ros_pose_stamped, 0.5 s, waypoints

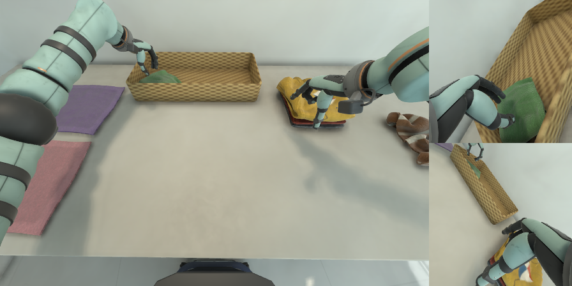R 549 -223 131, 8 2 -100, 95 29 8, 60, tips 12 -10 103, 13 89 104, 5 36 63. L 802 229 96, 4 -1 -100, -93 37 -4, 33, tips 13 -17 104, 18 -62 105, 3 -62 105. Base. Head 0 34. Camera 258 -1 397, 58 0 -81, 0 -100 0
right_pose: {position: {x: 0.5486, y: -0.2230, z: 0.1314}, orientation: {x: 0.593, y: 0.804, z: 0.033, w: 0.024}}
right_gripper: {position: 0.0603}
right_thumb: {thumb_x: 0.0124, thumb_y: -0.0103, thumb_z: 0.1033}
right_index: {index_x: 0.0129, index_y: 0.0890, index_z: 0.1038}
right_middle: {middle_x: 0.0049, middle_y: 0.0363, middle_z: 0.0628}
left_pose: {position: {x: 0.8018, y: 0.2291, z: 0.0955}, orientation: {x: -0.560, y: 0.828, z: -0.014, w: 0.014}}
left_gripper: {position: 0.0326}
left_thumb: {thumb_x: 0.0127, thumb_y: -0.0167, thumb_z: 0.1042}
left_index: {index_x: 0.0177, index_y: -0.0618, index_z: 0.1053}
left_middle: {middle_x: 0.0032, middle_y: -0.0620, middle_z: 0.1053}
base: {forward: 0.0000, left: 0.0000, turn_left: 0.000}
head: {pan: -0.001, tilt: 0.600}

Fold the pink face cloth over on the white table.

right_pose: {position: {x: 0.5487, y: -0.2229, z: 0.1314}, orientation: {x: 0.593, y: 0.804, z: 0.033, w: 0.025}}
right_gripper: {position: 0.0608}
right_thumb: {thumb_x: 0.0125, thumb_y: -0.0104, thumb_z: 0.1035}
right_index: {index_x: 0.0128, index_y: 0.0893, index_z: 0.1040}
right_middle: {middle_x: 0.0049, middle_y: 0.0363, middle_z: 0.0627}
left_pose: {position: {x: 0.8031, y: 0.2290, z: 0.1031}, orientation: {x: -0.562, y: 0.827, z: -0.020, w: 0.017}}
left_gripper: {position: 0.0327}
left_thumb: {thumb_x: 0.0128, thumb_y: -0.0162, thumb_z: 0.1042}
left_index: {index_x: 0.0177, index_y: -0.0617, index_z: 0.1053}
left_middle: {middle_x: 0.0033, middle_y: -0.0621, middle_z: 0.1052}
head: {pan: -0.001, tilt: 0.601}
